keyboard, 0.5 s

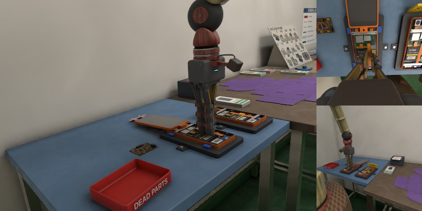R 114 248 616, 0 100 -1, 73 0 69, 9. Base. Camera 1088, -2 28 96, 100 8 0

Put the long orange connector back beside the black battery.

> a1 r12 w1 k1 j1 z15
